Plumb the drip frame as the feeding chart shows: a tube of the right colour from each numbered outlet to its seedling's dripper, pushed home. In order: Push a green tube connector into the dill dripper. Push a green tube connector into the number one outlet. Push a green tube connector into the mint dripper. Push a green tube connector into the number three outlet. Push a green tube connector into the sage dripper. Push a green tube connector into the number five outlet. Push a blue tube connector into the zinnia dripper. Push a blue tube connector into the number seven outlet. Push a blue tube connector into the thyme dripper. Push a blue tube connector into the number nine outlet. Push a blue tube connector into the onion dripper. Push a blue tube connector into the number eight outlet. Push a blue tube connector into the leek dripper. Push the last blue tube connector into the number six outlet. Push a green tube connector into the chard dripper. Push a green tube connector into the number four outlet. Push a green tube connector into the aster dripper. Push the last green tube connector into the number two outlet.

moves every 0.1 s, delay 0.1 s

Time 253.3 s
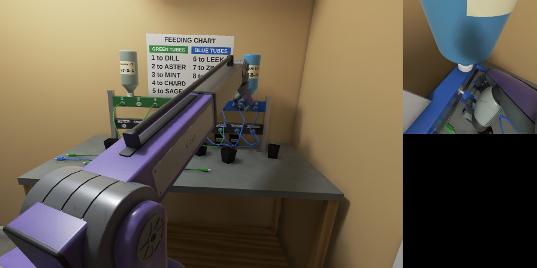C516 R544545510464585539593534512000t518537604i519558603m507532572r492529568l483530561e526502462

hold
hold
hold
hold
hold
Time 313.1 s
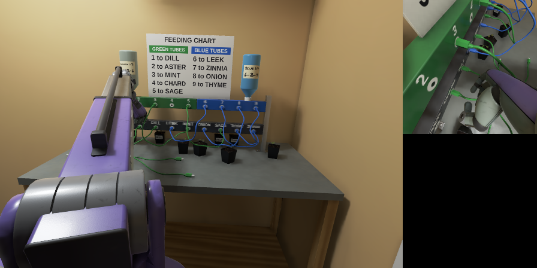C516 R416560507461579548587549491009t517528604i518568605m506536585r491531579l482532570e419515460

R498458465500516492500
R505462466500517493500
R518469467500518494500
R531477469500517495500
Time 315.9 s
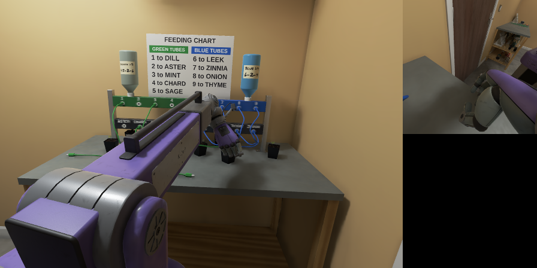C516 R536578440542589519520512403009t517528604i518568605m506536587r491531579l482532570e497534434

R542514471496510500500
R541512471496509500500
R536508474497506499500
R528505480498503499500
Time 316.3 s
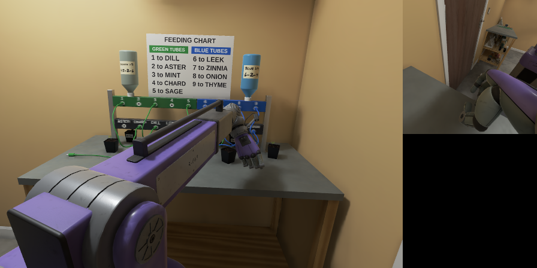C516 R554584428544589507505506400009t517528604i518568605m506536587r491531579l482532570e515540430

R515501489
R504499496
R500499499
hold
hold
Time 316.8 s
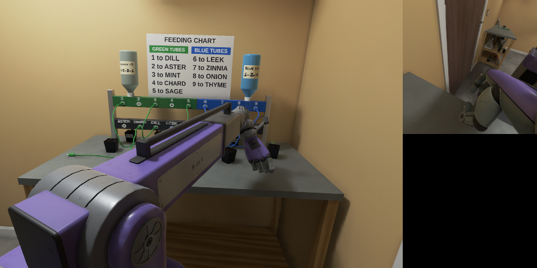C516 R560585425545589506504505400009t517528604i518568605m506536587r491531579l482532570e522542427

hold
hold
R500500499
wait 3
B499502500
B498509500
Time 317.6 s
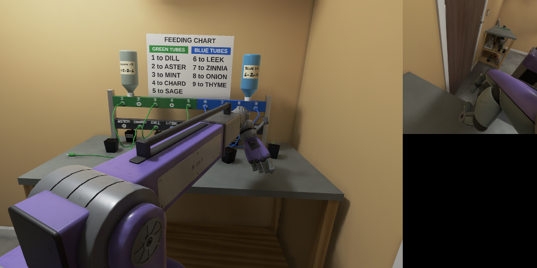C516 R560585425545589506504505400009t517528604i518568605m506536587r491531579l482532570e522542427

B496520500
B494530500
B491540500
B490547500
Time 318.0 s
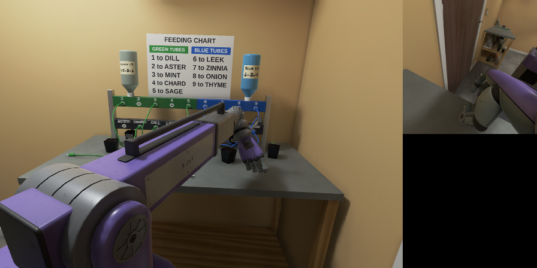C516 R553586426545589506504505400009t517528604i518568605m506536587r491531579l482532570e514542429

B488554500
R499499500 B487560500
B486564500
B486567500
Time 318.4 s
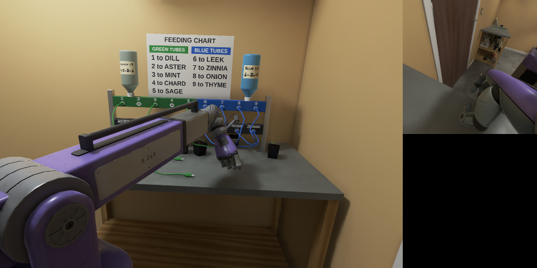C516 R530585431545589506504505400009t517528604i518568605m506536587r491531579l482532570e491542434

B486567500
B486565500
B486563500
B487558501
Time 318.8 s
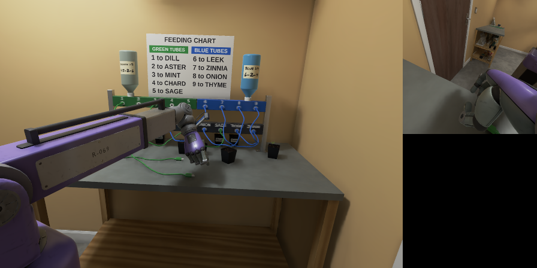C516 R501585438545589506504504400009t517528604i518568605m506536587r491531579l482532570e463542441

B489552501
B490544500
B492536500
B494526500
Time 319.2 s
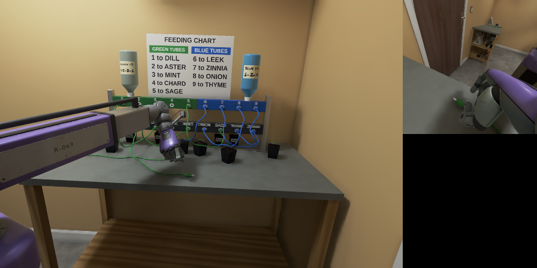C516 R478585443545589506504504400009t517528604i518568605m506536587r491531579l482532570e440542446

B497516500
hold
hold
hold
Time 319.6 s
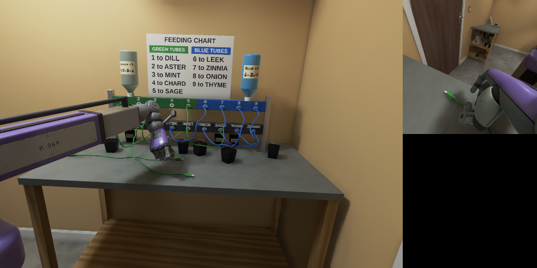C516 R471585445545589506504504400009t517528604i518568605m506536587r491531579l482532570e433542447

hold
hold
hold
R507502495499501501500
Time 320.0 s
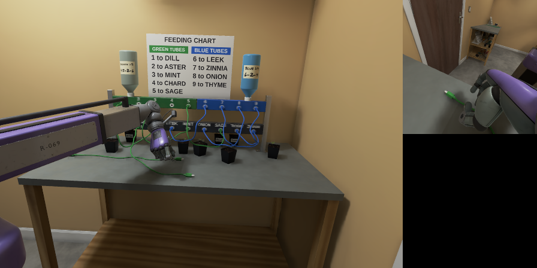C516 R471585445545589506504505400009t517528604i518568605m506536587r491531579l482532570e433542448

R514504492497502501500
R517505491497502501500
R514504493497502501500
R508502495
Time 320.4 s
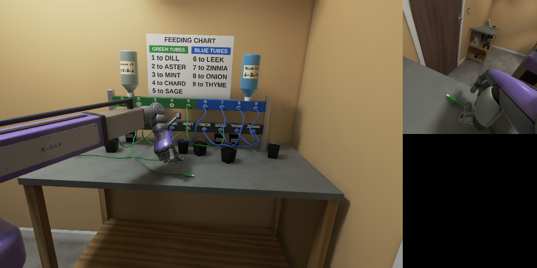C516 R476587443544590502502501400009t517528604i518568605m506536587r491531579l482532570e438544448

hold
hold
hold
R505507498
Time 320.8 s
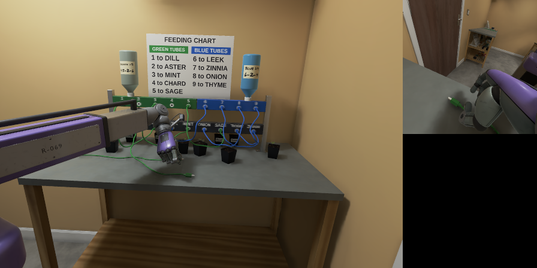C516 R478588442544590500501500400009t517528604i518568605m506536587r491531579l482532570e440545448

R510515497
R515523497
R517528498
R513524498
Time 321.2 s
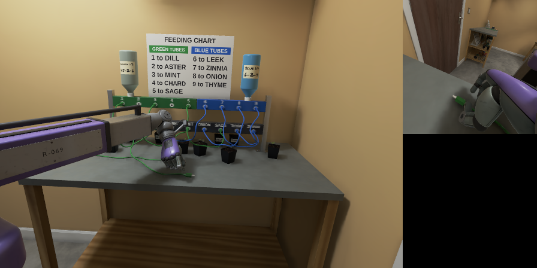C516 R483596441544590500501500400009t517528604i518568605m506536587r491531579l482532570e443550447

R507516499
R504509499
R502505499
hold
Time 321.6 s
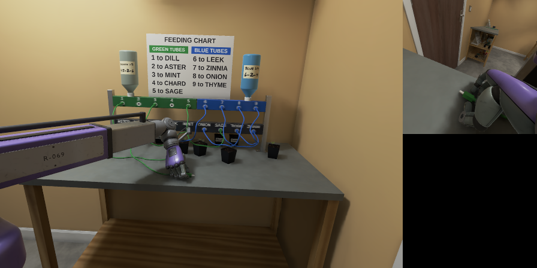C516 R486602441544590500501500400009t517528604i518568605m506536587r491531579l482532570e447557448

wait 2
Rt500503500i500497500
Rt500505500i500496500
Ri500496500
Ri500496500
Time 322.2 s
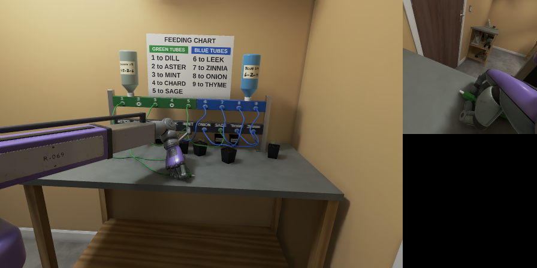C516 R486602441544590500501500400004t517531604i518564605m506536587r491531579l482532570e447557448

Rt500502500i501496499
Ri501495499
Rt500498500i500499500
Rt500506497i501493496m500499498r500500497l500500499
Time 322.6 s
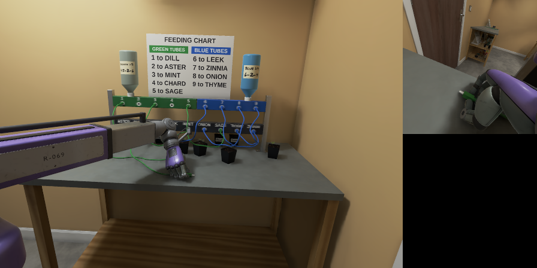C516 R486602441544590500501500400000t518533604i519561604m506536587r491531579l482532570e447557448

Rt502514492i503486491m500498496r500499496l501499497
Rt502520489i504482487m500498496r500499496l502499496
R500500499m500498496r500499496l502500496
Rt502520488i504482487m500498496r500499496l502500496
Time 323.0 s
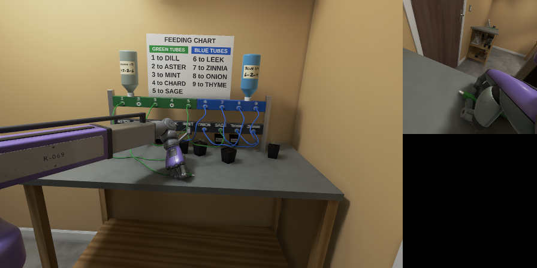C516 R486603441544590500501500400000t518535603i519558603m507534583r491530575l483531566e447557448

Ri504483488m500498496r500499496l501499496
Rt502520487m500499496r500499496l501499496
Rm500499496r500499496l500499496
Rm500499496r500499496
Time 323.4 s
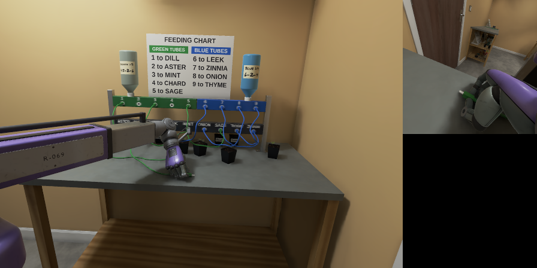C516 R486602441544590500501500400000t518536604i519558603m507533579r492529571l484530561e447557448

Ri504482488m500499496r500499496l500500498
Rl501499504
hold
Rm500500499
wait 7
R499493500500498500500
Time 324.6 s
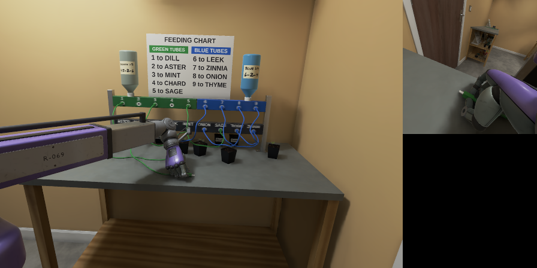C516 R486602441544590500501500400000t518536604i519558603m507532574r492528569l484529561e447557448

R498484503499495500500
R496475507499491500500
R494470511498487501500
R492470514498484501500
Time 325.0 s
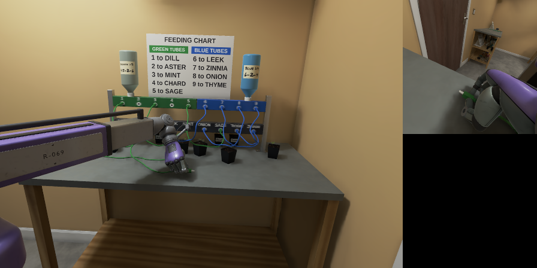C516 R484595444543590503511499401000t518536604i519558603m507532574r492528569l484529561e443550448

R491472516498482501500
R490474518497481501500
R491476518497482501500
R491477519497482500500
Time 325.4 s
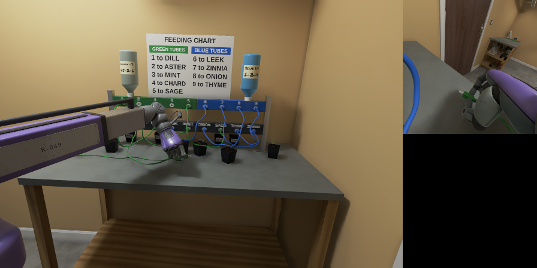C516 R480583451539591510536495407000t518536605i519558603m507532574r492528569l484529561e434541449

R490477520497481500500
R489476522497481500500
R488476523498482500500
R488475524498482499500
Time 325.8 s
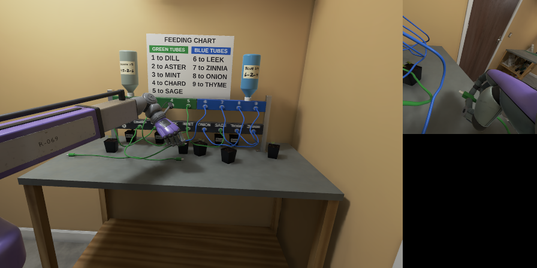C516 R476575459536592515557491419000t518536605i519558603m507532574r492528569l484529561e429535450

R488475524497481499500
R488474525497481499500
R488475525498482498500
R488476525498482498500
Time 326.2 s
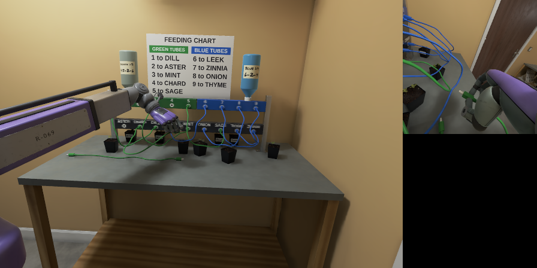C516 R470564470532593520577487438000t518536605i519558603m507532574r492528569l484529561e421527452

R489478524497481498500
R490480523497482498500
R491481523498482497500
R492482523498482497500
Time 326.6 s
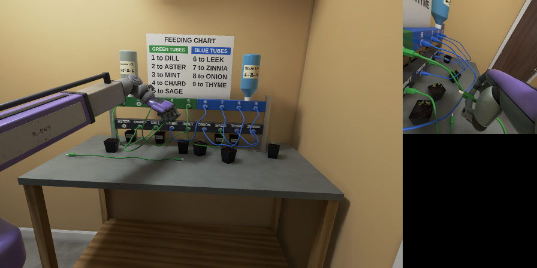C516 R465555481529593524590482461000t518536605i519558603m507532574r492528569l484529561e416520453

R492482524498482498500
R493483526499481498500
R493486529499482497500
R495490530499484497500
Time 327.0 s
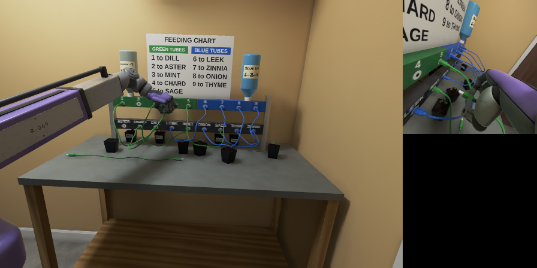C516 R461548492525593528597478487000t518536605i519558603m507532574r492528569l484529561e414515455

R497494528500488498500
R498497522500492499500
R499500515
R500500506
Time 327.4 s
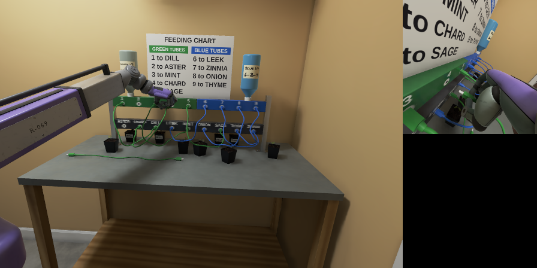C516 R459545505523592531596474506000t518536605i519558603m507532574r492528569l484529561e414513461

R501500501
hold
hold
hold
R501499501501499500500
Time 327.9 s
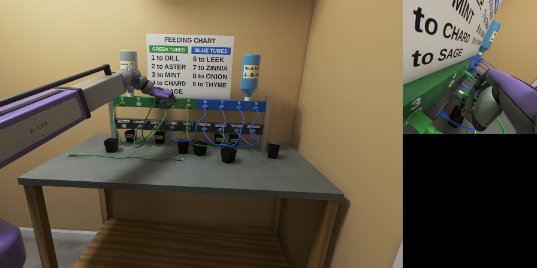C516 R459545507522592531596474506000t518536605i519558603m507532574r492528569l484529561e414513462

R502498503
R502498504
R502499504501500500500
R502499504
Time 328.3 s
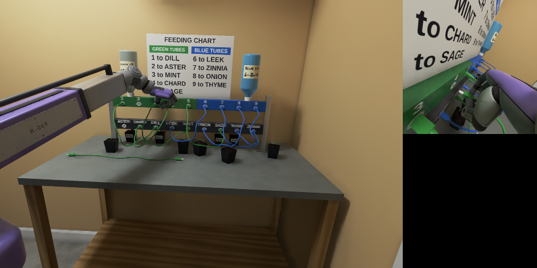C516 R459545508522592532596474507000t518536605i519558603m507532574r492528569l484529561e414513463

R503499504501500500500
R502498504
R502498504501500500500
R502498504
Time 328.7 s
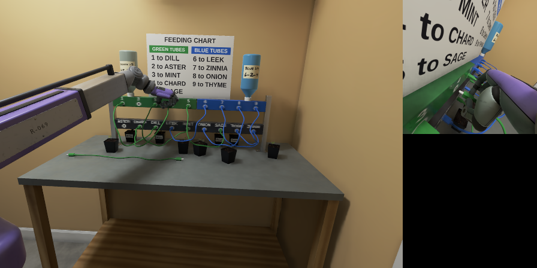C516 R460545511522592533596474507000t518536605i519558603m507532574r492528569l484529561e415513465

R502499503
R501499503
R501499503
R501499503
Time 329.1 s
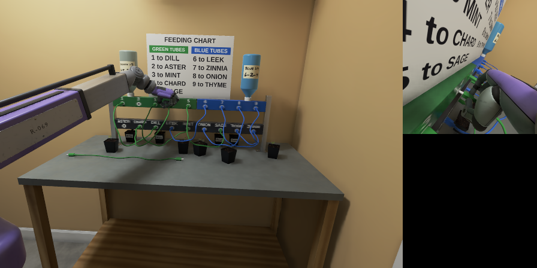C516 R460545513522592534596474507000t518536605i519558603m507532574r492528569l484529561e416513467

R500499502
R500498503
hold
hold
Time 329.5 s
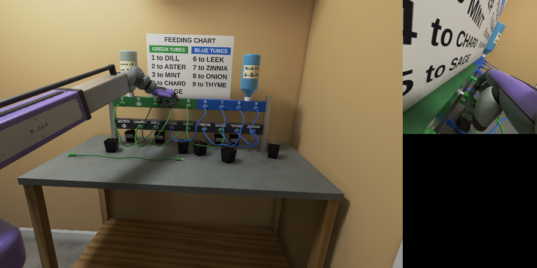C516 R461545514522592533596474507000t517536605i519557603m507532574r492528569l484529561e416513469

R500499499
hold
hold
hold
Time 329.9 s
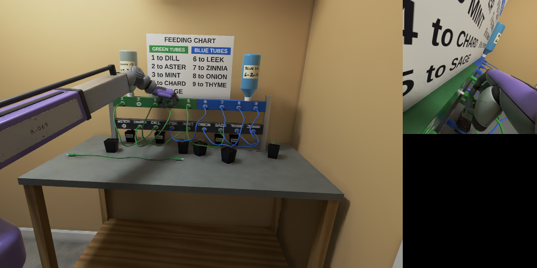C516 R460545514522592534596474507000t518536605i519557603m507532574r492528569l484529561e416513469

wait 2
R499498500
R497499501
R496499503
R497499506
R498499507
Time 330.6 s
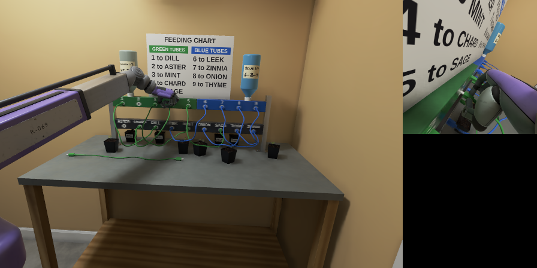C516 R460545514522592534596474506000t518536605i519557603m507532574r492528569l484529561e415513469

R497500507
R497500508
R497500510
R497501510
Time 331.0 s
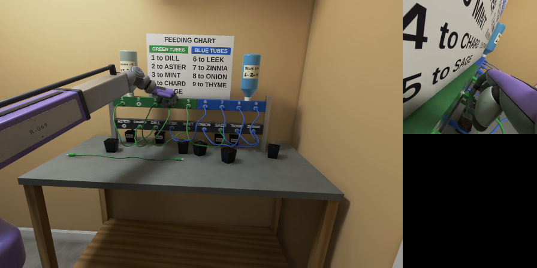C516 R460545516522592533596474506000t517537605i519558604m507532574r492528569l484529561e415513471

hold
hold
R498500502t502511493i502489494r500500498l500500502
R499499498t500501499i500499499r500500499l500500501
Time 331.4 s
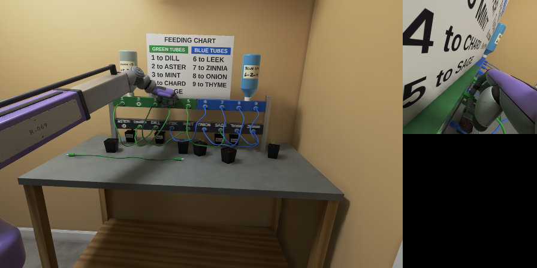C516 R460545517522591534596474506000t517537604i519558604m507532574r492528569l484529561e415513472

R499498497500500500500t500499500i500501500r499500500l501500500
Rr499500500l501500500
R499497498t499498500i500500499r500500499
R499495497i500500499r500500499
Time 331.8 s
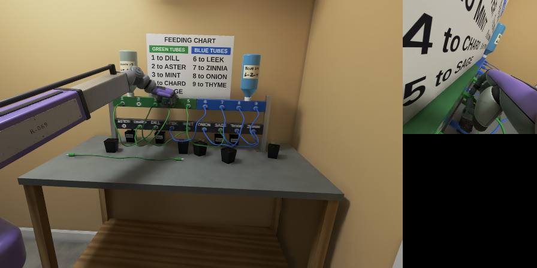C516 R459545516522591534596474506000t517536605i519561604m507532574r492528570l483529561e415513471

R498491496t500495501i499503500
R498489495t501493500i499507501m500500504r500501503l500500502
Rm500503509r500502505l499502505
Ri499504501l500502505
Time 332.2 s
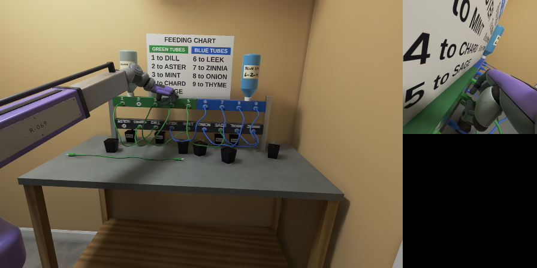C516 R459542515522591534596474506001t517531605i518563604m507532574r492528570l483529561e414510470

R500498498r499502505
R500498498m500501503l500502505
Rm499501503
Rl499502504
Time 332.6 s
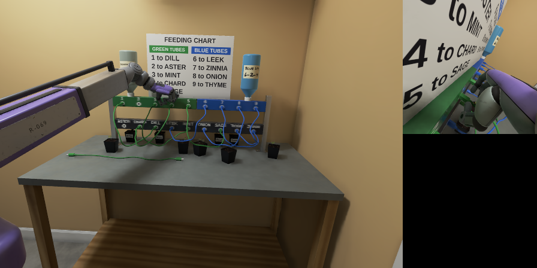C516 R459541515522591534596474506008t518528604i518567605m507534583r491531577l483531568e414510469

Rm500501503l500501502
R501499498m500501502
hold
Rm500501501
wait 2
R498493491500497501500
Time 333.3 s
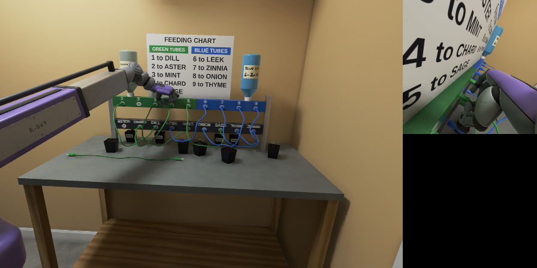C516 R459541515522591534596474506009t517528605i518567605m506536586r491531578l482532570e414510469

R495489483501494501500
R490487475501491501500
R484489472500488502500
R475494472500486503500
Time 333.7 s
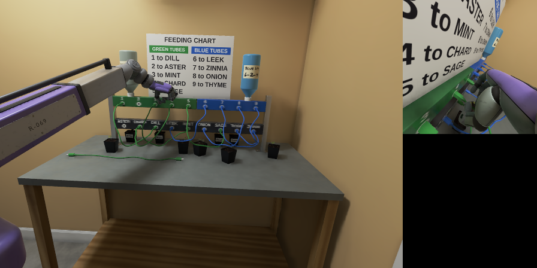C516 R457538509519591536596475513009t518528605i518567605m506536586r491531578l482532570e414507461

R468500474501484503500
R463503477501484503500
R460505478500483504500
R461506481500483504500
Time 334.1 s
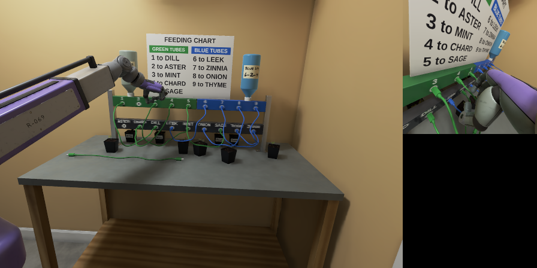C516 R443537498507592539591478534009t517528605i518567605m507536587r491531578l482532570e409507443

R462506484500483503500
R466505488500486503500
R472504491500490503500
R485502495500495502500
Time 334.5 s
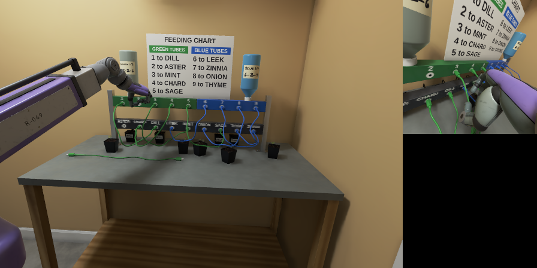C516 R427540491494592539582482554009t517528605i518567605m507536587r491531578l482532570e403509431

R495501498
hold
hold
B499499500
